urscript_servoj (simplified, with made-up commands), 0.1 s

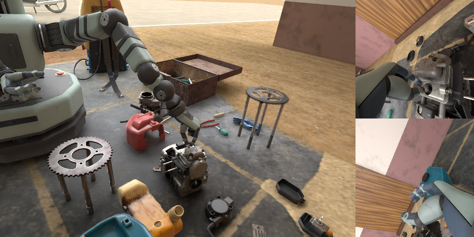R joints 60 7 90 121 -78 62 -64, 473 111 423, 48 83 29, 86 -37 -37, 34, tips 13 16 105, 19 63 105, 6 62 105, -9 34 55. L joints 116 32 7 65 30 -7 3, 604 514 189, 1 1 -100, -64 -77 -1, 0, tips 14 -32 105, 17 -47 106, 6 -38 53, -9 -36 47. Torso joints 17. Camera 1103 145 646, -73 46 -51, 50 86 6
right: servoj([1.0473, 0.1297, 1.5723, 2.1180, -1.3700, 1.0822, -1.1135])
right: rq_move(148)
right: set_thumb([0.013, 0.016, 0.105])
right: set_index([0.019, 0.063, 0.105])
right: set_middle([0.006, 0.062, 0.105])
right: set_ring([-0.009, 0.034, 0.055])
left: servoj([2.0265, 0.5508, 0.1231, 1.1341, 0.5274, -0.1194, 0.0455])
left: rq_move(255)
left: set_thumb([0.014, -0.032, 0.105])
left: set_index([0.017, -0.047, 0.106])
left: set_middle([0.006, -0.038, 0.053])
left: set_ring([-0.009, -0.036, 0.047])
set_torso([0.017])

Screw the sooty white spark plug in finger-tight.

right: servoj([1.0475, 0.1301, 1.5726, 2.1183, -1.3705, 1.0832, -1.1146])
right: rq_move(149)
right: set_thumb([0.012, 0.016, 0.105])
right: set_index([0.019, 0.062, 0.105])
left: servoj([2.0212, 0.5476, 0.1253, 1.1285, 0.5272, -0.1223, 0.0480])
left: rq_move(254)
left: set_thumb([0.017, -0.050, 0.097])
left: set_index([0.016, -0.030, 0.099])
